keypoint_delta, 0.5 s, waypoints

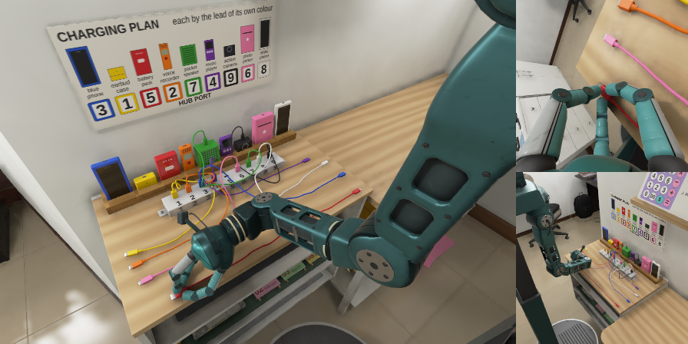R -153 568 265, -60 69 -40, 57 72 39, 12, tips 0 -10 150, 13 8 151, -14 8 151. Base. Camera 592, 1 67 74, 100 -1 0

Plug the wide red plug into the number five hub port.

R501434545480497536461480533t500500500i493497497m506496497 B500500500
